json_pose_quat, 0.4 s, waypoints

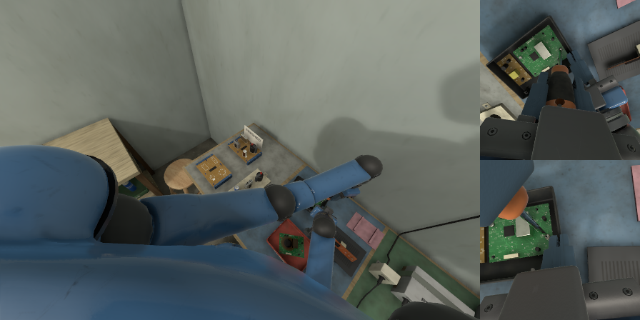R 445 -290 846, 62 -27 -74, -40 -92 0, 2. L 475 -279 969, 0 1 -100, -93 -38 0, 33. Base. Camera 98 21 1622, 54 17 -83, 30 -95 0
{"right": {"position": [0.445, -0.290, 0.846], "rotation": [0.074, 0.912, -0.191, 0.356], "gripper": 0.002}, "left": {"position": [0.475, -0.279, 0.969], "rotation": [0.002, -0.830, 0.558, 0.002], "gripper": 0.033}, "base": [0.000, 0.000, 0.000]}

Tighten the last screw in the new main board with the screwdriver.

{"right": {"position": [0.445, -0.290, 0.845], "gripper": 0.000}, "left": {"position": [0.474, -0.281, 0.969], "rotation": [0.001, -0.991, 0.134, -0.003], "gripper": 0.023}}
